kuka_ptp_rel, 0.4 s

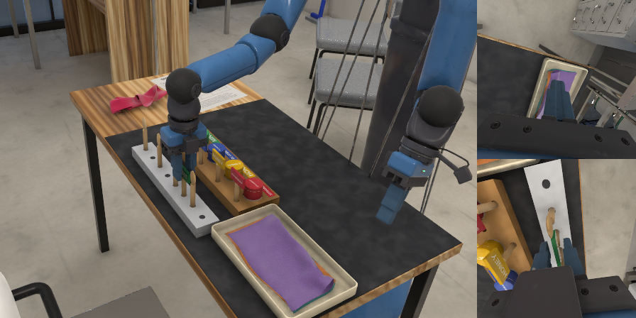R joints -18 36 56 0 -91 -69, 611 -39 99, 0 0 -100, 100 -5 0, 24. L joints 33 -7 127 10 -98 -112, 412 384 188, 40 6 -91, 90 12 41, 0. Torso joints 687. Base. Camera 1084 809 790, -50 -67 -56, -82 57 6

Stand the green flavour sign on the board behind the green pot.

R: PTP_REL {A1 0.00, A2 0.07, A3 -0.07, A4 0.00, A5 -0.02, A6 0.00}
R: GRIP(12.2)
